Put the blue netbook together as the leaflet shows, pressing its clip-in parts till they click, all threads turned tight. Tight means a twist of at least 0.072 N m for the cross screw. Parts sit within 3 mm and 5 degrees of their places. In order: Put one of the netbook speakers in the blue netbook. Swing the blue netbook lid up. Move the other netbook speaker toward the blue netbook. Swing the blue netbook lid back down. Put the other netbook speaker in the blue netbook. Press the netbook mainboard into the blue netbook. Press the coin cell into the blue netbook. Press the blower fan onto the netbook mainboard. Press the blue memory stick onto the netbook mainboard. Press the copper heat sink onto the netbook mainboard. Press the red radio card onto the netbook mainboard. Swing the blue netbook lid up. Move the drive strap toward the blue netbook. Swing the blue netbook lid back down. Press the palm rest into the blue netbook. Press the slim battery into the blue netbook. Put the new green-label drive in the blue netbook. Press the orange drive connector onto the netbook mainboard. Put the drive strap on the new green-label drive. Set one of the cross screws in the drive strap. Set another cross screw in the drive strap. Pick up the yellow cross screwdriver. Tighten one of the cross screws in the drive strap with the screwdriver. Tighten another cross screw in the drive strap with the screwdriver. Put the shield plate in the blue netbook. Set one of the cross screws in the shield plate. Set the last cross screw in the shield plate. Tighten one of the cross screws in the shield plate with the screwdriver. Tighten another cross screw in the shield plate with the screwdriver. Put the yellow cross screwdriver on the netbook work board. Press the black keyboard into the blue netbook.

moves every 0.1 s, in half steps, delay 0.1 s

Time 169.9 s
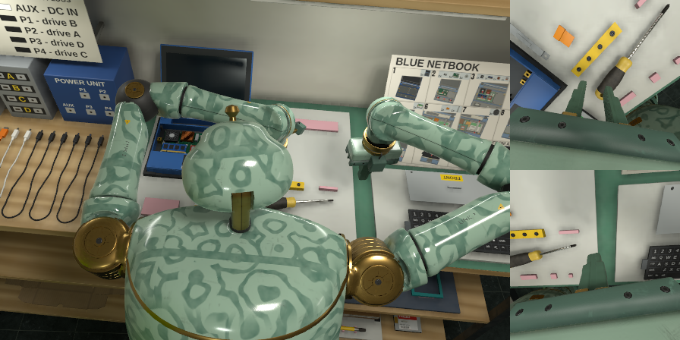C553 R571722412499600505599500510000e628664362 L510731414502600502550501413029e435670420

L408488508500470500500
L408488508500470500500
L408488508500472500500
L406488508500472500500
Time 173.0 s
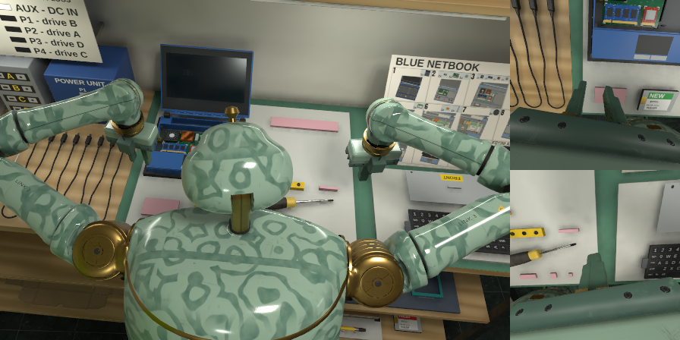C553 R571722411499600505599500510000e627664362 L436722420502600505597500475029e372672382

B495500500
B493500500
B492500500
B492500500
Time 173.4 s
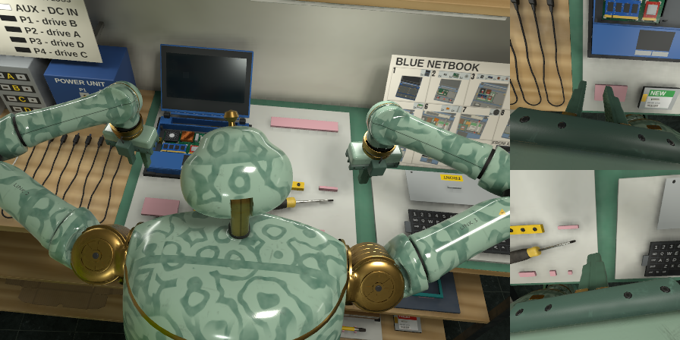C553 R571722408499600505599500510000e627664359 L436722417502600505597499476029e372672380

B491500499
B490500499
B489500500
B489500500
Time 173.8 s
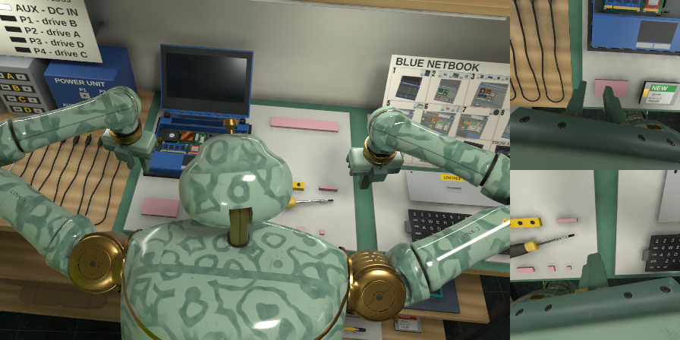C553 R571722404499600505599500510000e627664355 L436722414502600505597500475029e371672376

B488500500
B487500500
B486500500
B486500500
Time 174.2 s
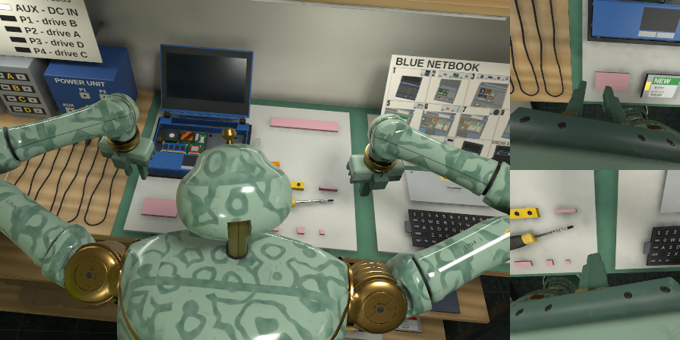C553 R570722399499600505599500510000e627664350 L435722408502600505597500475029e371672371

B486500500
B485500500
B484500499
B484500499
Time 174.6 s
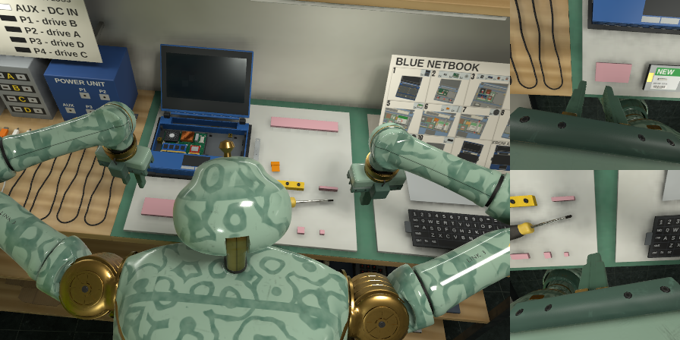C553 R570722392499600505599500510000e626664342 L435722401502600505597499475029e371672364

B484500500
B483500500
B482500500
B482500500
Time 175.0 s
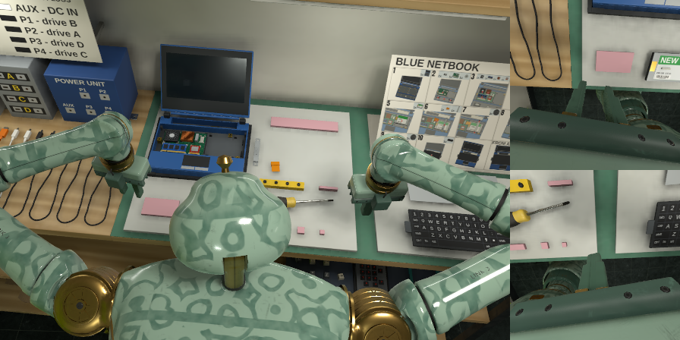C553 R570722386499600505599500510000e626664337 L435722395502600505597499475029e370672358

B482500500
B483500500
B483500499
B482500499
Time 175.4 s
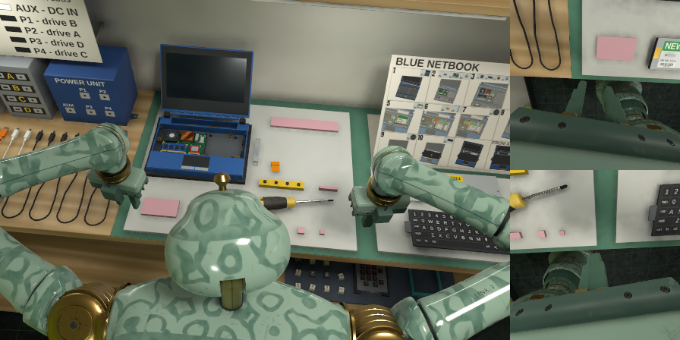C553 R569722377499600505599500510000e625664328 L434722387502600505597499475029e370672349

B482500500
B482500500
L500500500 B482500500
B482500500
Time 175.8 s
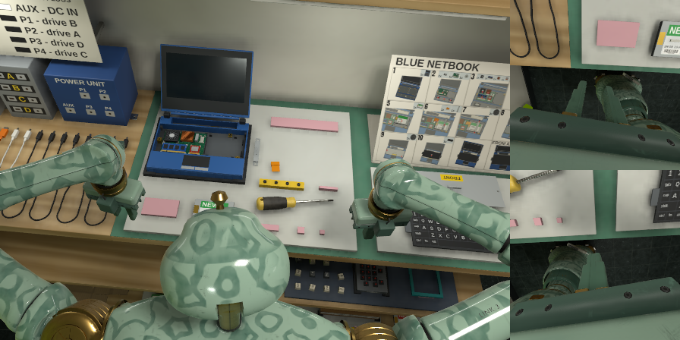C553 R569722369499600505599500510000e625664320 L434722379502600505597499475029e369672342

B483500500
B483500499
B483500499
B484500500
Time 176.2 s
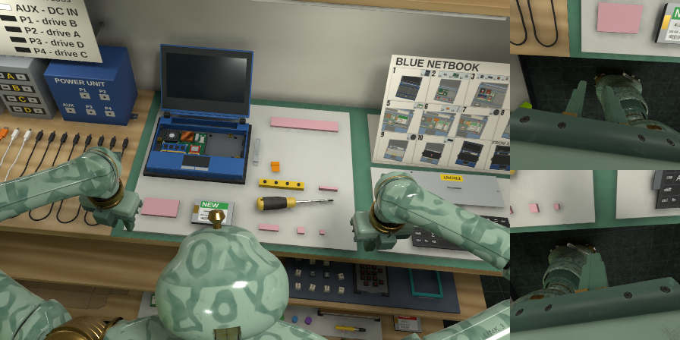C553 R568722363499600505600500510000e624664314 L433722373502600505597499475029e369672336

B485500500
B485500500
B485500500
B485500500
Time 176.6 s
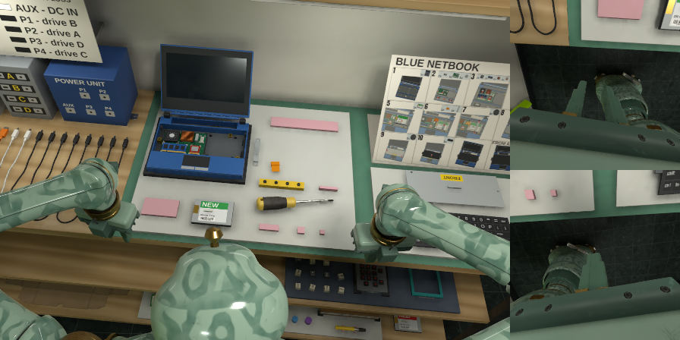C553 R568722356499600505600500510000e624664308 L433722367502600505597500475029e368672330

B486500500
B487500500
B488500500
B489500500
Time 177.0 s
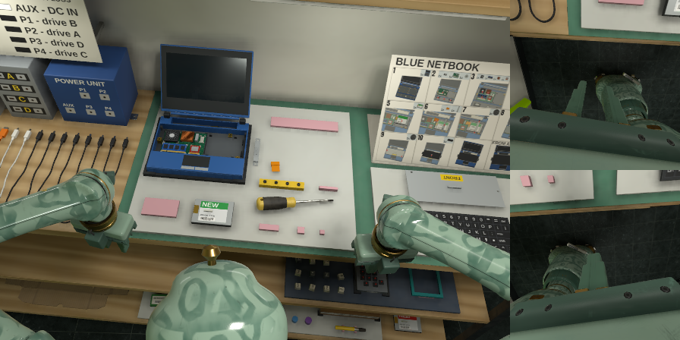C553 R567722350499600505600500510000e623664301 L432722360502600505597500475029e368672323

B489500499
B490500499
B491500500
B492500500
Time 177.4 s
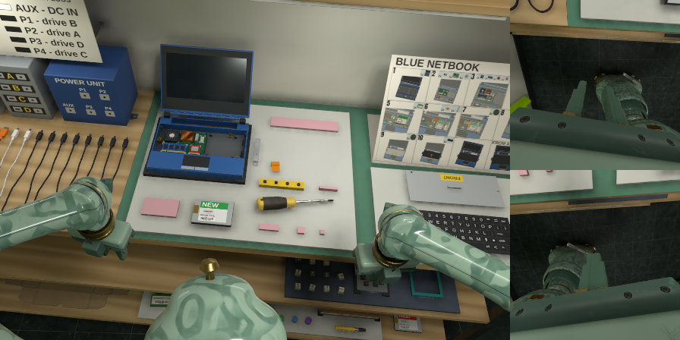C553 R567721346499600505600500510000e623664296 L432722356502600505597500475029e368672319

B492500500
B493500500
B495500500
B496500500
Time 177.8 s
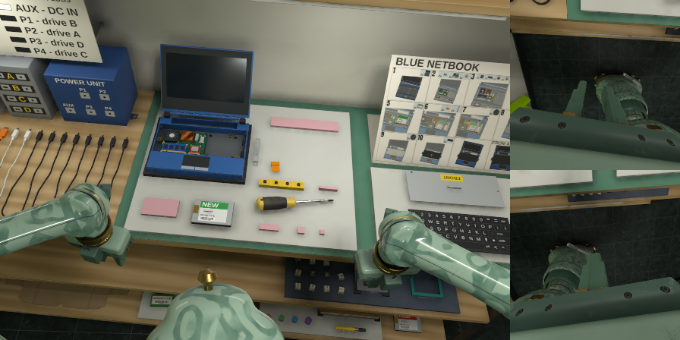C553 R567721343499600505600500510000e623664294 L432722353502600505597500475029e367672316

B496500500
B497500500
B498500500
hold
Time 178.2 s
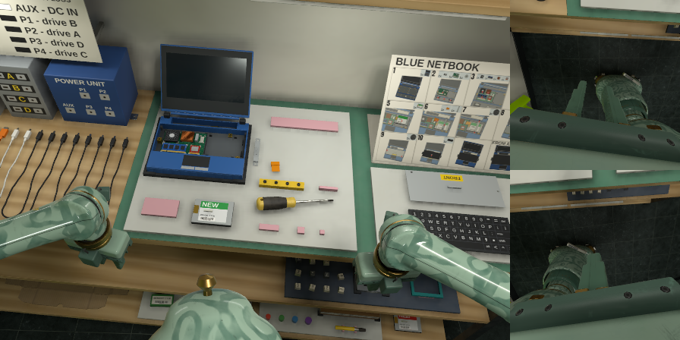C553 R567721341499600505600500510000e623664292 L432722352502600505597500475029e367672314

hold
hold
R500504500 L500504500
R500514500e504524507 L500514500e500520506
R500528500e507542510 L500526500e499538509
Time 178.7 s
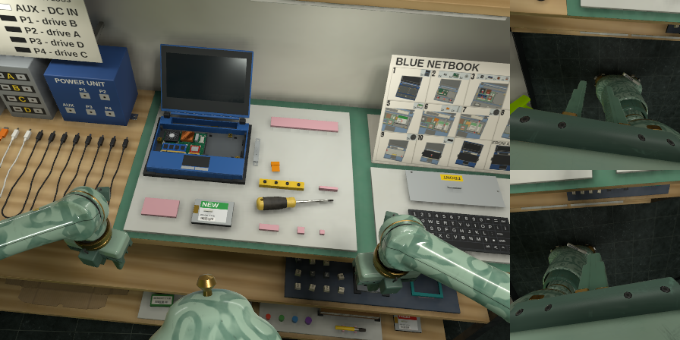C553 R567722341499600505600500510000e623664292 L432722352502600505597499475029e367672314

R501540502498500501500e508552512 L501540502498500501500e497546511
R501546502e508556512 L501548502e496550514
R500544500e508556512 L500544500e495550512
R500536500e505548511 L500534500e496544508
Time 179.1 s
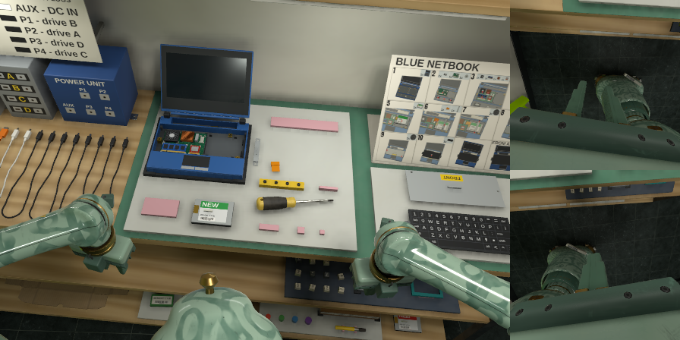C553 R567731342499600504600500510000e625677295 L432732352501600504597500475029e366684317

R499534498e505546511 L499534498e495542510
R499532498e505544509 L500534500e497540509
R500536500e505548511 L500536500e497544509
R500536500e505548511 L500536500e497544509
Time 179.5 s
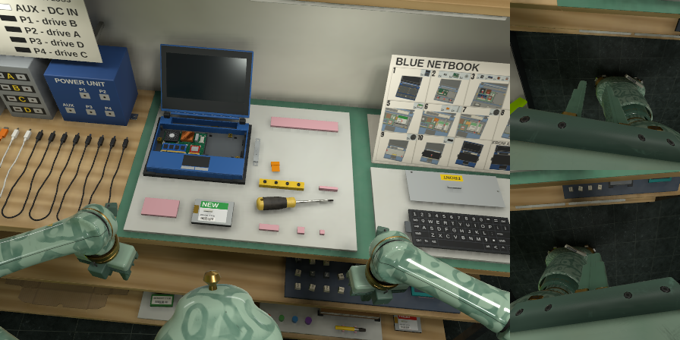C553 R567739342499600505600500510000e626687297 L432739352501600504597500475029e366693319

R499534498e505542509 L499532498e497538509
R499536498e505546511 L499536498e495544512
R500540500e506554513 L500540500e495550512
R500540500e506554513 L500540500e497548511
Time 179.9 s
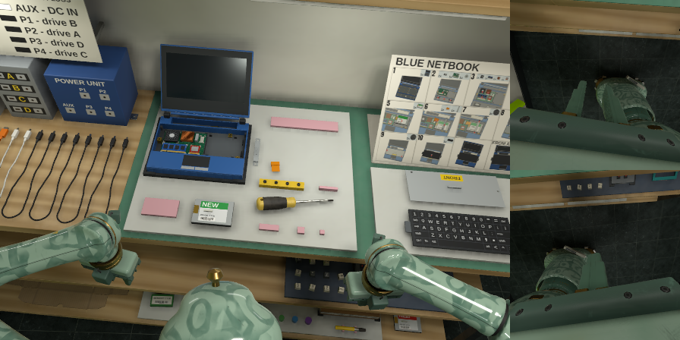C553 R567747342499600505600500510000e627698299 L432747352501600504597500475029e365703322

R499532498e505544511 L500532500e497538511
R501532497e505544511 L501534497e497540511
R502532499e505542511 L501532497e497538511
R500530500e503538510 L499530498e497538509
